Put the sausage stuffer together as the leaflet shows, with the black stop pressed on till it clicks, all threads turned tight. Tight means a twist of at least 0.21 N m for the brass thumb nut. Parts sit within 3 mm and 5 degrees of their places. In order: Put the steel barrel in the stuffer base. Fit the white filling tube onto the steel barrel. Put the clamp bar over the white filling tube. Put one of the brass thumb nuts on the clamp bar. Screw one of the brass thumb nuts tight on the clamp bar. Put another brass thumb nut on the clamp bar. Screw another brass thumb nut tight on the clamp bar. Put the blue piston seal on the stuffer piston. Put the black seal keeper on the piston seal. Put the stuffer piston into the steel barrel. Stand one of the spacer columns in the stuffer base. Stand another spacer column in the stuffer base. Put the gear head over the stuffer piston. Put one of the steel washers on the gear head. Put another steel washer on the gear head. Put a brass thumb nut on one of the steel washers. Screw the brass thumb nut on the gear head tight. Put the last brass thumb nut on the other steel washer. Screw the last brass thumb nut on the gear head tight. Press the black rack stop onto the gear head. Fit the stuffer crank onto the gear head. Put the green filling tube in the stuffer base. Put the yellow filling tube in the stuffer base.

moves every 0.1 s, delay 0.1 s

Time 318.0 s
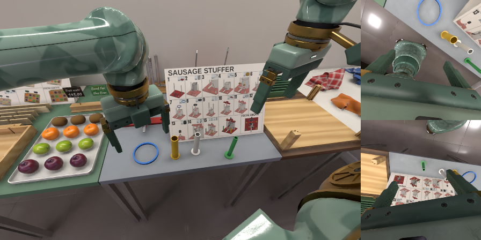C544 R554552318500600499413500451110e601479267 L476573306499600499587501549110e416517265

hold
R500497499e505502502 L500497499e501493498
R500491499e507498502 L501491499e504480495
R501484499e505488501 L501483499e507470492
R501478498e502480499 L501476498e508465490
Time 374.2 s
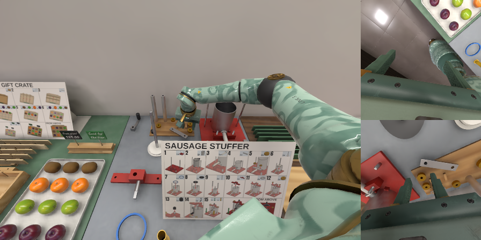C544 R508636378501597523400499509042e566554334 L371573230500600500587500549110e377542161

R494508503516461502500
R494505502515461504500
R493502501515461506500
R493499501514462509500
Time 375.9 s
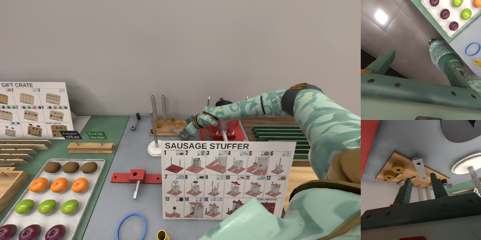C544 R502644379450579537440500420042e580560328 L371573230500600500587500549110e377542161

R501516500
R500508500
hold
hold
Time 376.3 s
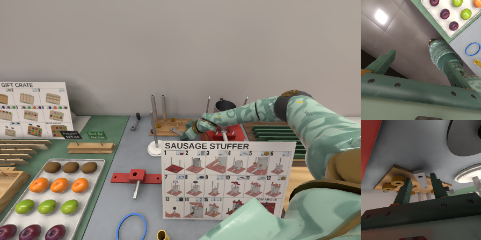C544 R502650379450578537440500420042e578563328 L371573230500600500587500549110e377542161

R501500500500501500460
R501500500500501500460
R500499500500500500462
R500499500
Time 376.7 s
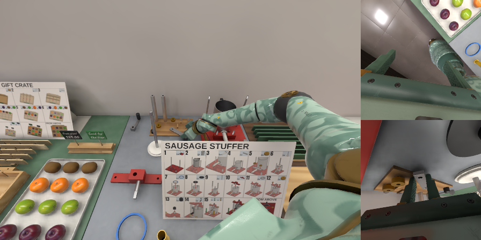C544 R503650379451579537439500420022e578563328 L371573230500600500587500549110e377542161

hold
hold
R500493500
R500485500500501500500
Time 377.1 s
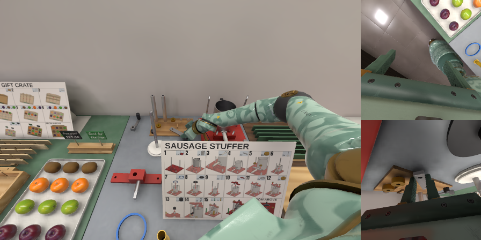C544 R502649379451579537440500420022e578563328 L371573230500600500587500549110e377542161

R502473500499506499500
R503463499498512498500
R506454497497523497500
R510449494495533497500
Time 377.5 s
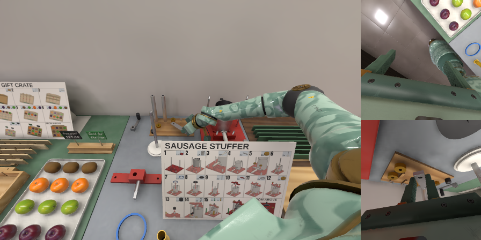C544 R504635378461581543426500432022e583557328 L371573230500600500587500549110e377542161

R514447491494540497500
R518449487493541498500
R521452483493541499500
R525455479494542499500
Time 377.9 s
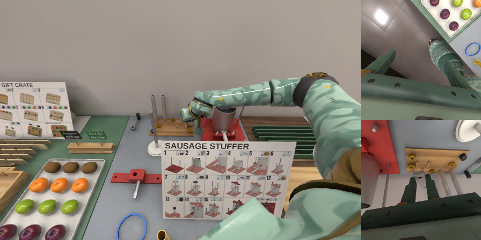C544 R512615373490587548401498484022e584548329 L371573230500600500587500549110e377542161

R528461476495542500500
R531466475496542501500
R535474476497542501500
R538483478499542500500
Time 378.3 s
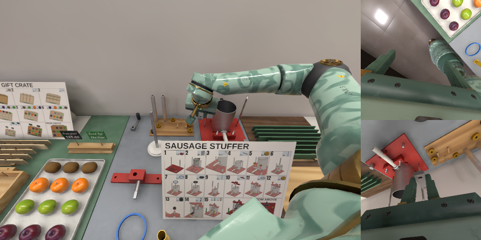C544 R525601363516590540410497543022e586542328 L371573230500600500587500549110e377542161

R539496484501542498500
R538509492502542496500e501493500
R534525503503540495500e490494505
R529538512504538493500e481502509
